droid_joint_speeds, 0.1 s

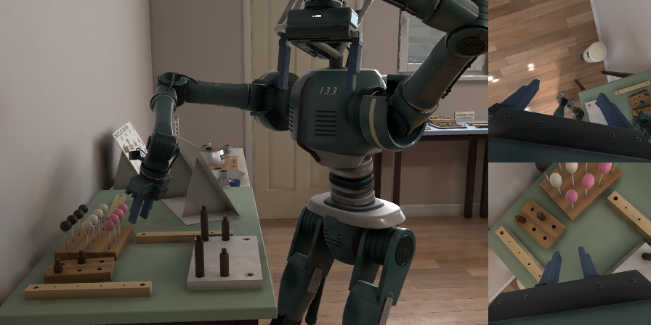R joints 100 27 -118 90 -100 83 -48, 524 -210 151, 16 -39 -91, -92 -38 0, 33. L joints 153 49 -125 84 -64 102 -129, 451 352 508, 20 8 -98, 42 -91 1, 110. Torso joints 437. Base. Camera 1102 1010 567, -59 -78 -21, -80 60 -2

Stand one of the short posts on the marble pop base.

[-0.10, 0.00, -0.07, -0.34, -0.29, -0.41, -0.85, 0.70, 0.00, 0.00, 0.00, 0.01, 0.00, 0.00, 0.01, 0.00, 0.000, 0.000, 0.000, 0.00]
